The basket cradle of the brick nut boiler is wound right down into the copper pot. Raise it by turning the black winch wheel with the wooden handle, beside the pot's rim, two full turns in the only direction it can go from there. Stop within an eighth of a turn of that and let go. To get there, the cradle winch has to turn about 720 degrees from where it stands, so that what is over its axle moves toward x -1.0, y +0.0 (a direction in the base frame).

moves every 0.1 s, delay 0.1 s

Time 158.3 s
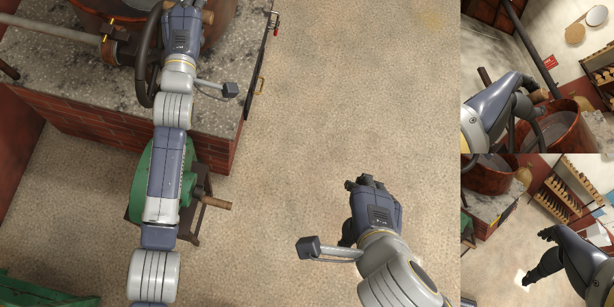C573 R552667273500600500525500597096t515488623i521606624m504606625r487607622l472604602e609643208 L486672379514558581503581441024t515474624i524434625m506436625r490460566l479461560e468685248

Lt500497500i500504500m500505500
Lt499496500i500504500m500505500
L501501500i500504500m500505500
Lt500496500i500504500m500505500
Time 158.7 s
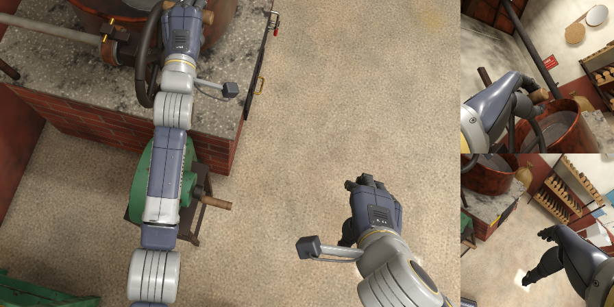C573 R552667273500600500525500597096t515488623i521606624m504606625r487607622l472604602e609643208 L486672379514558581503581441014t515470624i524439625m506442625r490460566l479461560e468685248

L501502500t500496500i500504500m500505500
Lt500496500i500504500m500505500
Lt500496500i500504500
Lt500501500i500505500
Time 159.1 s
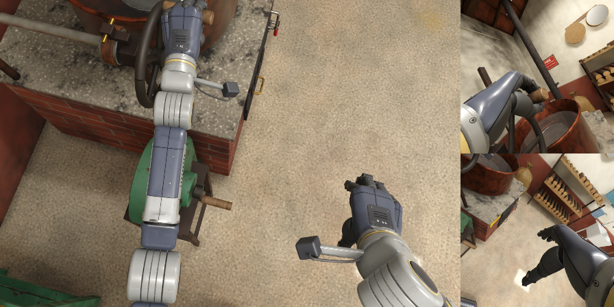C573 R552667273500600500525500597096t515488623i521606624m504606625r487607622l472604602e608643208 L486672379513558581503581442006t515466624i524444625m506448626r490460565l479461560e468684248

Li500505500
Lt501492498i499503499m500504498l500500499
L500501498t503475491i497510495m499511494r500500499l500500498
L498496488499500500500t505462482i495517491m498517490r500500497l500500497
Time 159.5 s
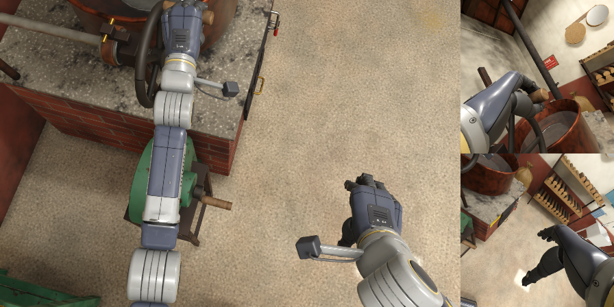C573 R552667273500600500525500597096t515488623i521606624m504606625r487607622l472604602e608643208 L486672379513558581503581441003t515466624i524446626m506450625r490460565l479461559e468684248

L494488475499500500500t506460478i496519490m497518488r500500497
L489483459499500500500t506465481i498521490m497520487r500500497l501499497
L485484445498500500500t506467482i501522490r500500497
L484495437t505468482r500499497l501499498
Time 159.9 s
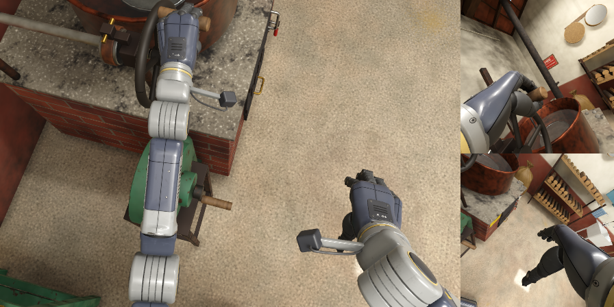C573 R552667275500600499525501597096t515488623i521606624m504606625r487607622l472604602e609643208 L483668370512559580502580441000t515460623i522445625m507450625r490460560l479460556e466694245

L483510436497501499500t505466481i497521490r500499498l500500498
L485524443496501499500
L488536452t505467482r499499499l500500498
L491547462496502499500
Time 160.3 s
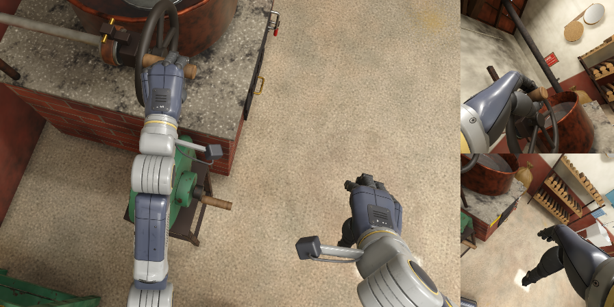C573 R552667273500600500525500597096t515488623i521606624m504606625r487607622l472604602e609643208 L477677344511561578502579438000t515460623i522448624m506452624r490458556l479460553e461717229

L493554471495502499500t504466481i497517492m498517489r499498500l500499498
L497563484t504468482i496520490m498520487
L501566499494501499500
L505567514
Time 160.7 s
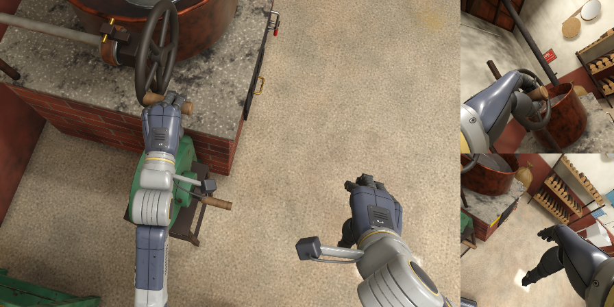C573 R552667273500600500525500597096t515488623i521606624m504606625r487607622l472604602e609643208 L475696337510563577501578437000t515460622i524447624m506450624r490457554l478459551e461726217

L508562527494502499500t505466480i495515493m498518489
L512560543492503499500
L516547553493503498500
L518528555494503498500
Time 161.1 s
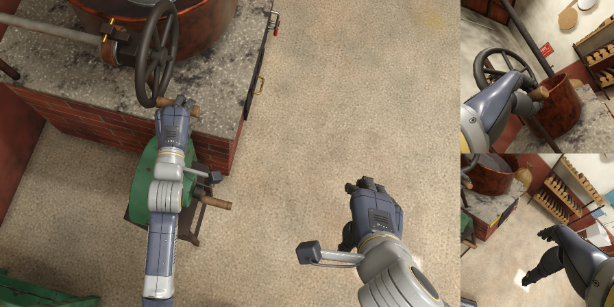C573 R552666272500600500525500597096t515488623i521606624m504606625r487607622l472604602e608643209 L477717348508566575500575434000t516461622i527450623m506453623r490458550l478459551e463726217

L517513551495503498500t505464480m498515491
L515501543496503499500
R499499497 L513493535496503499500
L510491525
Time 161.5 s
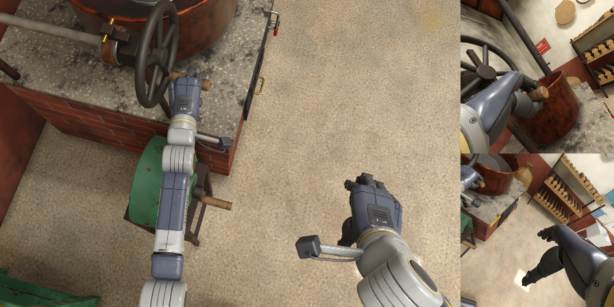C573 R552667273500600500525500597096t515488623i521606624m504606625r487607622l472604602e608643209 L482723368508568573500573432000t516461622i527450623m506452623r490458549l478459551e469711234

L508492514
hold
R500500501 Lt506464480i492515493
hold
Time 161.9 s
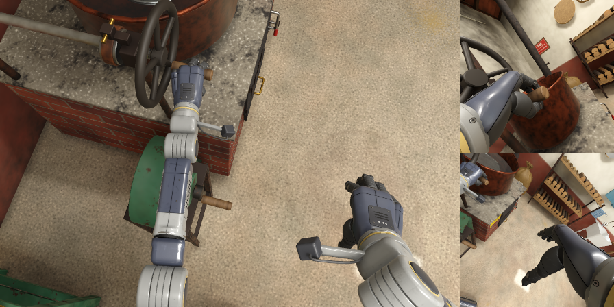C573 R552667273500600500525500597096t515488623i521606624m504606625r487607622l472604602e608643209 L483721373508569572500573431000t515461622i527449623m506452623r490458550l478459551e470701241

L505496500t503481492i496508497m499508496r500500503
Lt500501500i504501500m500501500r500501500
L505495499t500501500i504500500m500499500r500499500
R500500499 L505495498t500501499i502498499m500498499r500499500
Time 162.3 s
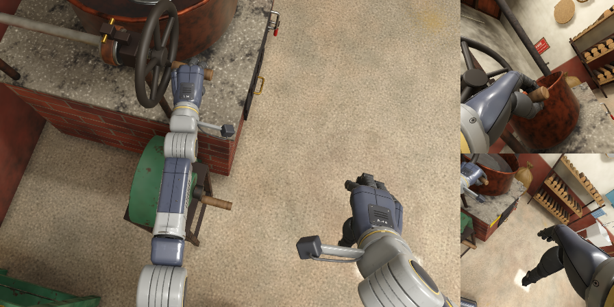C573 R552667273500600500525500597096t515488623i521606624m504606625r487607622l472604602e608643209 L483721373509569572500572431000t515464623i526448624m506451624r490459549l478459551e469701241

L504494496t500501499i502497499m500496499
L503494495t500507500i502490500m500487500r500501503l500501501
R500499498 L503493495t500519502i501482502m501474501r500502508l501503503
L501493494t501530501i499477502m500473501r500502509l501502505
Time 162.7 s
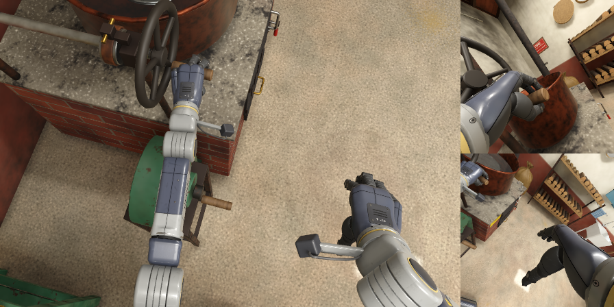C573 R552667273500600500525500597096t515488623i521606624m504606625r487607622l472604602e609643209 L484720372511570571500571430013t515470623i529441623m506442624r491459551l478459552e468702240

L500492492t500520501i497481501m500480501r499500508l501501503
L499490489t500506500m499491501r499500508l501500502
L500487486501503500500t500490500i496502500m500504501l501500502
L504485483504507499500t500490500r500501503
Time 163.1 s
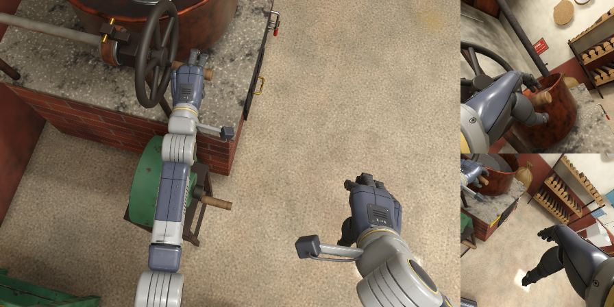C573 R552667273500600500525500597096t515488623i521606624m504606625r487607622l472604602e608643209 L484717369512570571500571430057t515491624i526419625m506418625r490460562l479461556e467706238

R500500498 L508484474508511494500r500500502l500500502
L509482463511512489500r500500502l500500502
L507483456512510483500
L502482455513507479500
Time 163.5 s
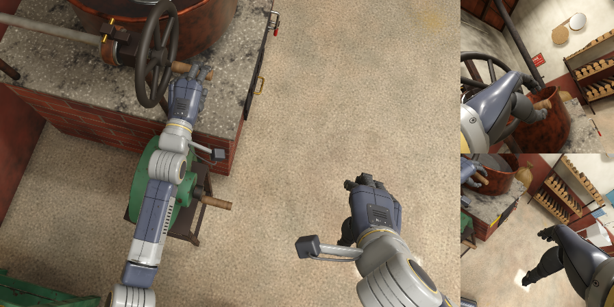C573 R552667273500600500525500597096t515488623i521606624m504606625r487607622l472604602e609643209 L487709357529558576498580440043t515482624i524425625m507425626r490460565l478461559e451713231

L497481460513503477500e478517471
L495479466514500476500
L494479470514496476500
L492479473514493476500l500500501
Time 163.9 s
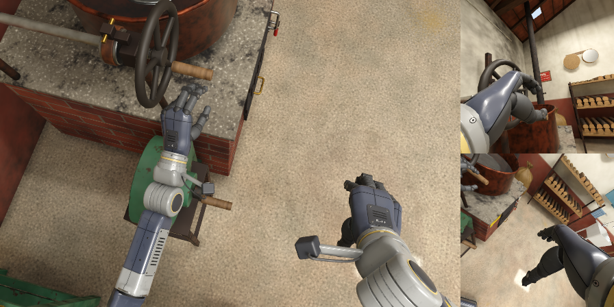C573 R552667273500600500525500597096t515488623i521606624m504606625r487607622l472604602e609643209 L487700341546528584525586457043t515482624i524425625m507425626r490460566l478461559e442722217

L490480474512490476500
L487480475510487476500
L483480478506485477500
L480478482502484477500e526506494
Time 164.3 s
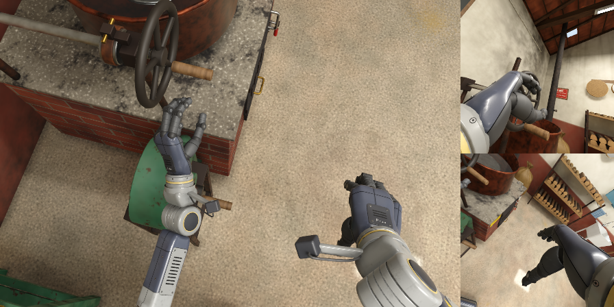C573 R552667273500600500525500597096t515488623i521606624m504606625r487607622l472604602e608643209 L480689330533497594564574480042t515482624i524425625m507425626r490460566l478461560e456732206

L477474487498484477500e522500502
L475470492494486478500e521496511
L474467499491489478500e519490521
L474466506487491479500e517483533
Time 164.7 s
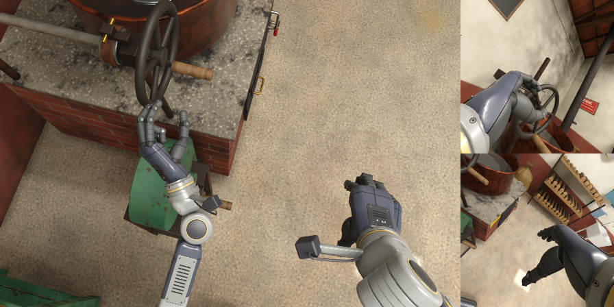C573 R552667273500600500525500597096t515488623i521606624m504606625r487607622l472604602e608643209 L470679327513495599586550491042t515482624i524425625m507425626r490460566l478461560e463732207

L475468513482495481500e514475541
L478474519478499483500e510467546
L481481524477502485500
L483488526476505486500
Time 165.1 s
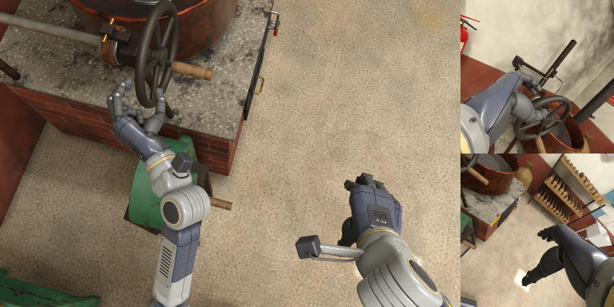C573 R552667273500600500525500597096t515488623i521606624m504606625r487607622l472604602e608643209 L459667334509520598597521487042t515482624i524425625m507425626r490460566l478461560e469722224

L489494526479507488500
L498500525485506492500
L503506522491503496500t500495500i500505500m500506500
L504508518
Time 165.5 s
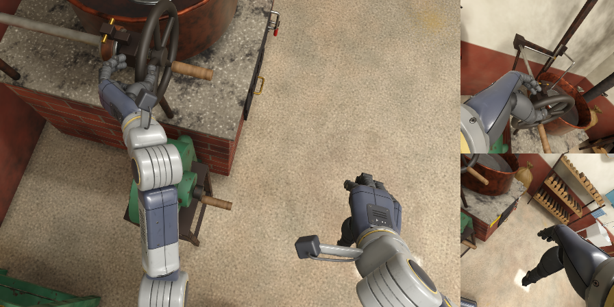C573 R552667273500600500525500597096t515488623i521606624m504606625r487607622l472604602e609643209 L457667345522543588597501475042t515482624i524425625m507425626r490460566l478461560e470705239

L504507514t500495500i500505500m500506500
L503504508t500496500i500504500m500506500
L502501504t500496500i500504500m500506500
L501500501t500496500i500504500m500506500
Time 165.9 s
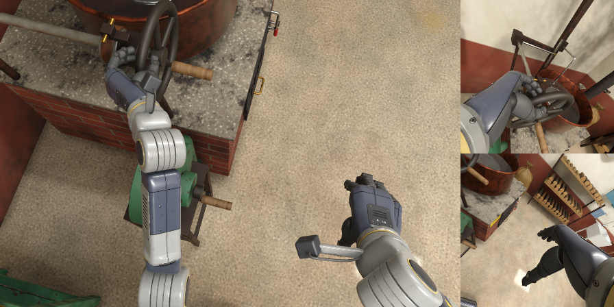C573 R552667273500600500525500597096t515488623i521606624m504606625r487607622l472604602e608643209 L458670351522544587597500475029t515476625i524432625m507433626r490460566l478461560e470701241

Lt500495500i500505500m500506500
Lt500495500i500505500m500506500
L500499499t500495500i500505500m500506500
Lt500495500i500502500m500506500
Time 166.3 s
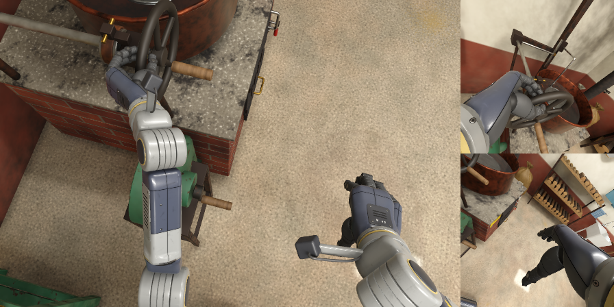C573 R552667273500600500525500597096t515488623i521606624m504606625r487607622l472604602e608643209 L458670351522544587597500475017t515471625i524437625m507441626r490460566l478461560e471701241

L500499499t500500499i500499500m500506500
Lt500497499i500502499m500502499
Lt502481494i498510497m499507495r500499499l501499498
Lt504467487i497516495m498513492r500500497
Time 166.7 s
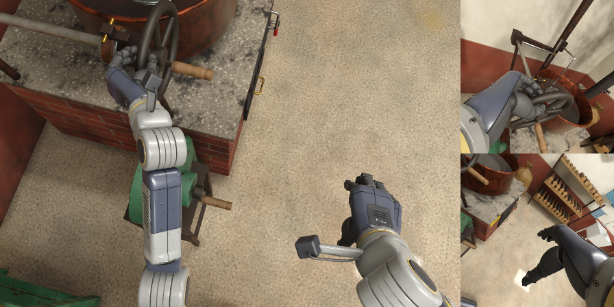C573 R552667273500600500525500597096t515488623i521606624m504606625r487607622l472604602e608643209 L458670352522544587597500475014t515470624i524437625m507445626r490460566l478461560e470701241

Ll501499497
Lt504469487i498517494r500500497
L497495495t506469484i497521491m501508495r500500497l501500498
L496498489504500499500t506467482i497523490m501508496r500500497l500500498
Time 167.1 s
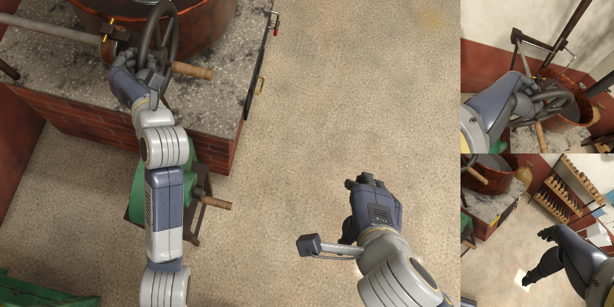C573 R552667274500600500525500597096t515488623i521606624m504606625r487607622l472604602e609643208 L459672352522545587597500475000t514461622i523439625m504453621r490460562l479460557e471701241

L494504482506499499500l500500498
R500498496 L492512475508498499500t505468482i499522490m498512492r500499497l500500498
L490519471510496499500t503470483i500519491m501512492l500499498
L489525470511495498500t501472485i499518492r500499497l500499498
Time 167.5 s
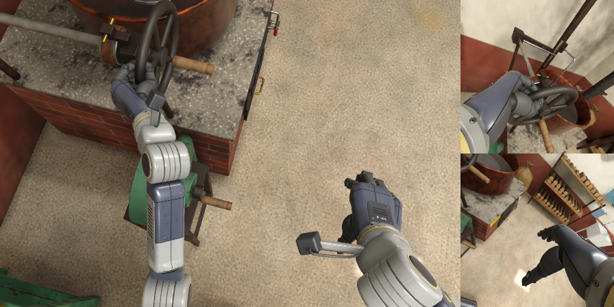C573 R552667274500600499525501597096t515488623i521606624m504606625r487607622l472604602e609643208 L458677348522537590597501476000t519457621i522445623m505454621r490459559l479460554e471708236

R498498495 L489529472511495498500t501470482i496516493m499511493r500499498l500499498
R499498495 L491533477511495499500i494514493m499512492l500499498
L491537481510495499500e495524470
L492542486509496498500t501472483i495516493r500499499
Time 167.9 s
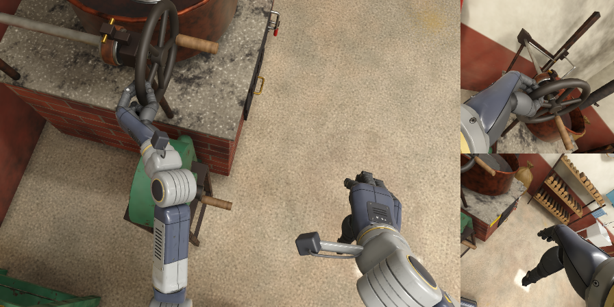C573 R552667274500600500525500597096t515488623i521606624m504606625r487607622l472604602e609643208 L457688344518520596598502481000t519455620i525445623m506452623r490458556l478458551e470721224

L493547493507496498500
L496549501506497498500t503472483i495517493m498515490
L497549508505498498500
L499547516504500497500
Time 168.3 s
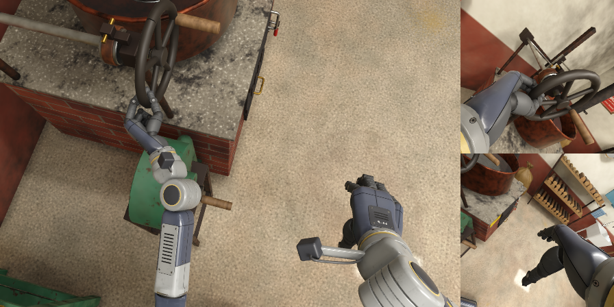C573 R552667272500600500525500597096t515488623i521606624m504606625r487607622l472604602e609643208 L458700345517502599599501483000t517452619i525446624m506452623r490457556l478458551e469726217

L501544523505501497500m498515491
R498501503 L502537528505503497500t503474484
R498501504 L504529530505504498500i495516493
R498500503 L504522527504505498500t503474485
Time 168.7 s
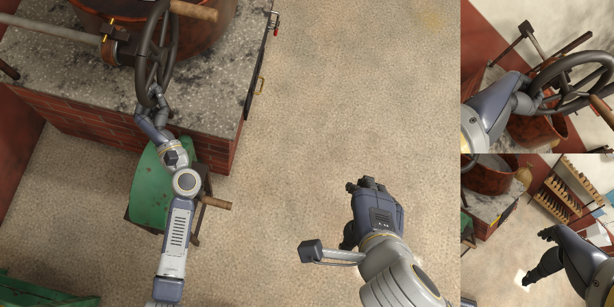C573 R552667272500600500525500597096t515488623i521606624m504606625r487607622l472604602e608643209 L459710355520489597598500480000t517450619i525447624m505457620r490457556l478458551e467721224

L504516521503505499500i495517492
L503511512501503499500i496519491m499508496
Lt504475484
Lm499508496r500500501
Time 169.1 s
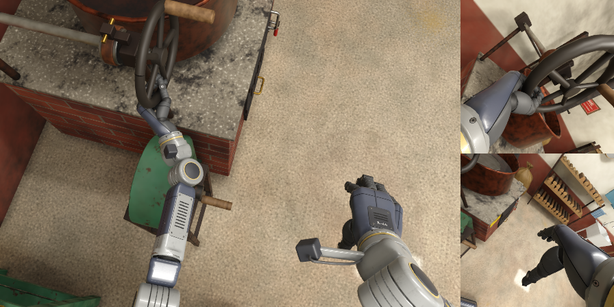C573 R552666272500600500525500597096t515488623i521606624m504606625r487607622l472604602e608643209 L460712361524482595597500476000t516449619i523446625m505460618r490457555l478458551e464713232

Li497520490
hold
L501508503
Lt504475485i496519491
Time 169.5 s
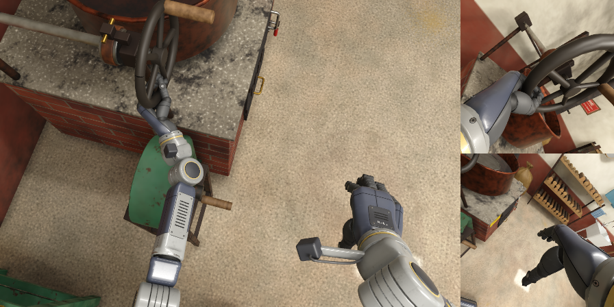C573 R552667273500600500525500597096t515488623i521606624m504606625r487607622l472604602e608643209 L460712361524482595597500476000t516449619i523446625m505460619r490456555l478458551e464713233

L501506501t502488494i498509496m500497501r500501502l500501501
L501503499t499515504i500490500m502482505r500502506l501501503
L500501497t498535505i500476501m502463506r500504508l501502507
L499499495t498540505i501478501m501465506r500503509l501501505
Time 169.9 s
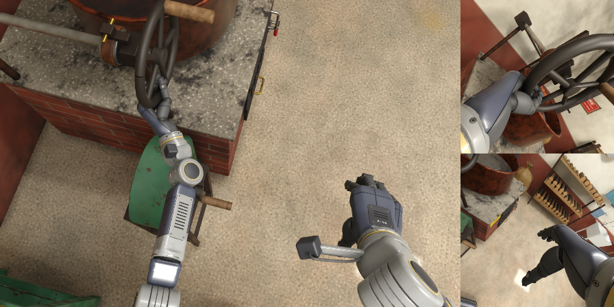C573 R552667273500600500525500597096t515488623i521606624m504606625r487607622l472604602e608643209 L461712360524483595597500475000t518452620i524441625m506455620r490457557l478459553e464714231

L497498496t498528502i500484500m501467504r500502507l500501502
L498498496t499510500m499486501l500500502
R500499497 L498498494t500501500i499498500m500496500r500500504
R501499497 L498498491m500502500
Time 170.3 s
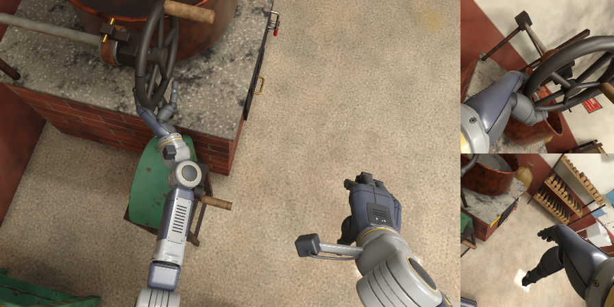C573 R552667274500600500525500597096t515488623i521606624m504606625r487607622l472604602e608643209 L460712359524484596597500475052t515487624i524421625m506418625r490460565l478460558e464717229

L498500487r500500501l501500501
L497502483500500501500t500495500i500504500m500504500r500500499l501501501
R500500499 L495504476501500502500t500498500i500501500m499500500e493516480
L494505468502500504500t500489499i499505499m500504499r500500498l500500499
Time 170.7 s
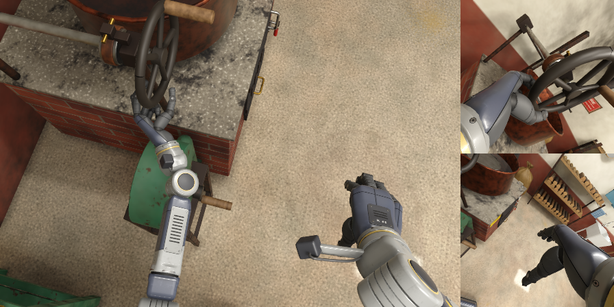C573 R552667273500600500525500597096t515488623i521606624m504606625r487607622l472604602e609643209 L459713354525484596597501475047t515484624i524423626m507422625r490460567l479461559e464721224

L495507457503499508500t500498500i500502500m500503500r500500499l500500501
L497507450504499513500t500492499i500505500m500504500r500500499l500500499
L504504450505499518500t500503500i500499500m500501501l500500501
L512498455506500522500i500499500
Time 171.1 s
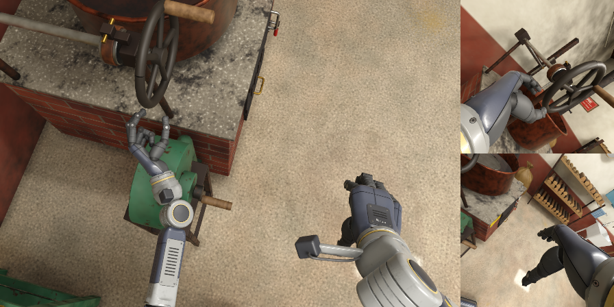C573 R552667273500600500525500597096t515488623i521606624m504606625r487607622l472604602e608643209 L457716335526484595596516477037t515478624i524427625m506425625r490460566l479461559e460732207

L521491466506502524500
L526484478505503525500r500500501
L529476491504504526500
L529472501503505525500
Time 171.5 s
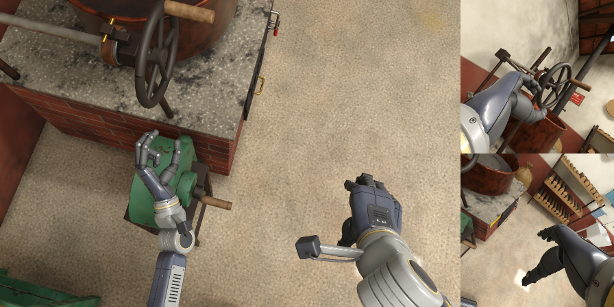C573 R552667273500600500525500597096t515488623i521606624m504606625r487607622l472604602e608643209 L468710322535490593580555476042t515481624i524425625m506425625r490460566l478461560e459736194

L528468510502506524500
L525465517500505524500
L522464523499505523500
L520464526498504522500
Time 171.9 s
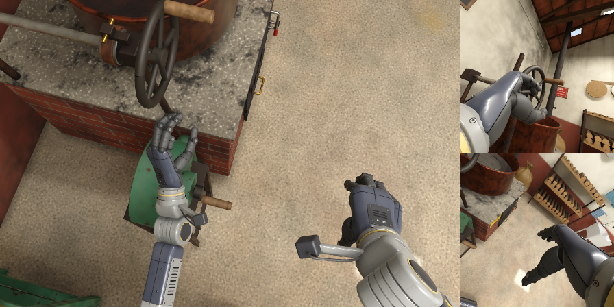C573 R552667273500600500525500597096t515488623i521606624m504606625r487607622l472604602e608643209 L478698328542502591557577472042t515481624i524425625m506425625r490460566l478461560e456734200

L517463529496503522500
L515463531494502522500
L511463534493500521500
L509463536492499519500
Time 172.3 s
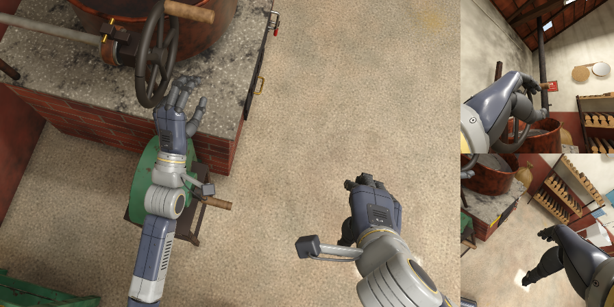C573 R552667273500600500525500597096t515488623i521606624m504606625r487607622l472604602e608643209 L486683342542522588528589464042t515481624i524425625m506425625r490460566l478461560e453726216

L507465539491497517500
L503468541490495516500
L499474544488492515500
L496481544487490513500
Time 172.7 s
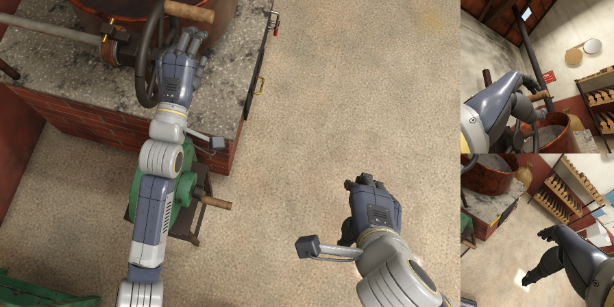C573 R552667273500600500525500597096t515488623i521606624m504606625r487607622l472604602e608643209 L486669363526547584505587450042t515481624i524425625m506425625r490460566l478461560e459704239

L499494537490492508500
L501506529493494504500t500496500i500504500m500505500
L502512522i500505500
L504512516t500496500i500505500m500505500
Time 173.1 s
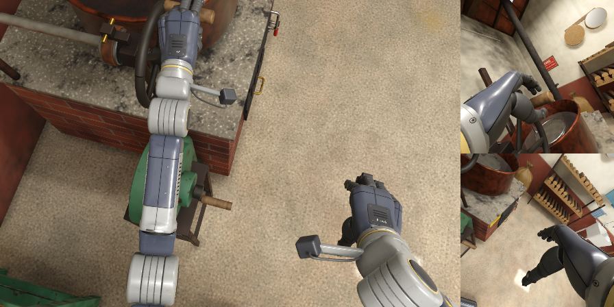C573 R552667273500600500525500597096t515488623i521606624m504606625r487607622l472604602e609643209 L485670376514558580502581441038t515480624i524427625m506427625r490460566l478461560e466690246

L502509510t500497500i500505500m500505500
L501505504t500497500i500505500m500505500
L501502500t500497500i500505500m500505500
L501501499t500497500i500505500m500505500
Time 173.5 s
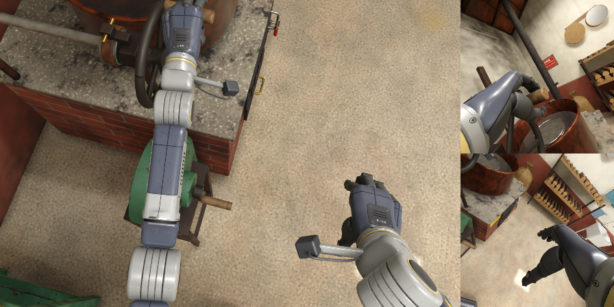C573 R552667273500600500525500597096t515488623i521606624m504606625r487607622l472604602e609643209 L486673380514558580503581441028t515476624i524433625m506433625r490460566l478461560e468683248

Lt500497500i500505500m500505500
Lt500497500i500505500m500506500
L501502500t500496500i500505500m500506500
Lt500496500i500505500m500506500
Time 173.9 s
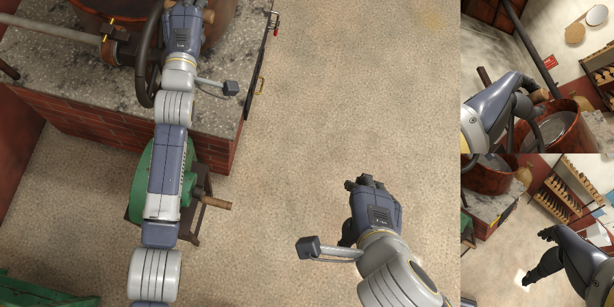C573 R552667273500600500525500597096t515488623i521606624m504606625r487607622l472604602e608643209 L486673380514558581503581441018t515472624i524439626m506440626r490460566l478461560e468683249

Lt500496500i500506500m500506500
Lt499496501i500506500m500506500
Lt499496501i500506500m500505500
Lt500495500i500501499
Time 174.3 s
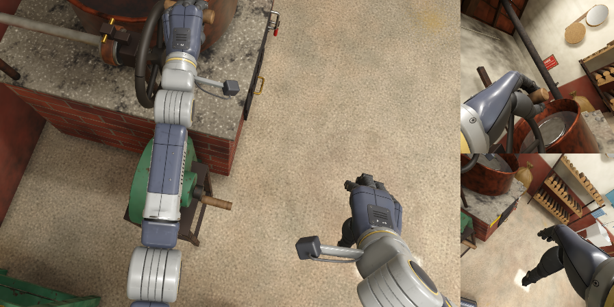C573 R552667273500600500525500597096t515488623i521606624m504606625r487607622l472604602e608643209 L486673380514558581503581442007t515468625i524445626m506447626r490460565l478461560e469682249

L501503499t501491498i498507498m500504498r500499500
Lt503475490i496514494m499511493r500499498l501500498
Lt505462481i495520491m498517489r500500497
Lt506460477i494523488m497517488r500500497l501500497
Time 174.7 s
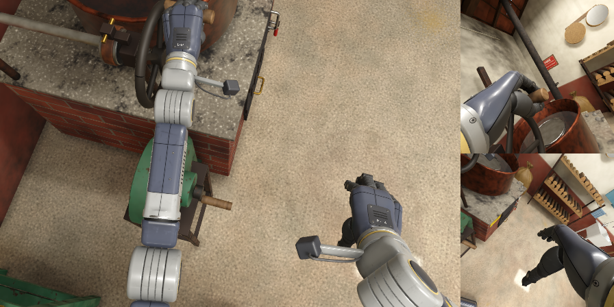C573 R552667273500600500525500597096t515488623i521606624m504606625r487607622l472604602e608643209 L486673380514558581503581442000t515464624i523447625m507452624r490459564l479461559e469682249

L501501497t506463479m497515490r500500497
L498494488499500500500i495519490m498514491r500499498l501500497
L495487476i495518491m498513492r500499498
L491481461499500499500
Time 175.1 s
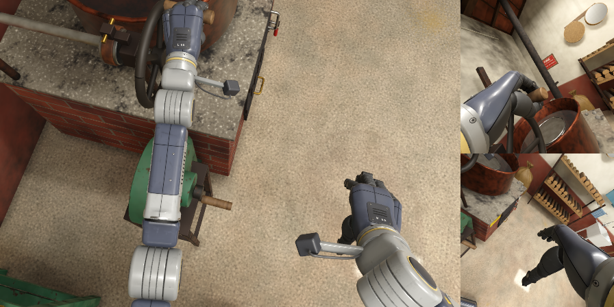C573 R552667274500600499525501597096t515488623i521606624m504606625r487607622l472604602e609643209 L486673379513559580502580440000t515461622i524449624m506453623r490457560l479461555e469684248

L488480447t505466481i495520490m498515491r500499498l500500498
L485489439498500500500i495523489m498518489l500500498
L484502437r500500498l500499498
L486516442497501499500
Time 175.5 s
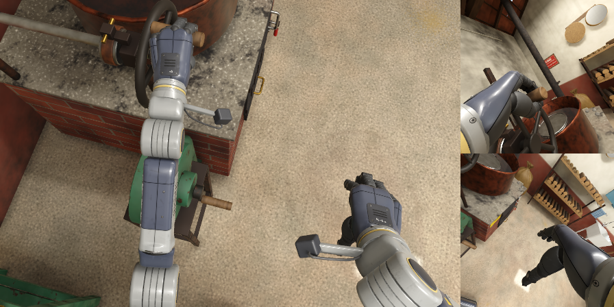C573 R552667273500600500525500597096t515488623i521606624m504606625r487607622l472604602e609643209 L481668360511560580502580440000t515460622i523448624m506452623r490456557l479461553e465701241

L488526450497502499500
L490538457496502499500l500499499
L491546464496501499500
L494553474496501499500
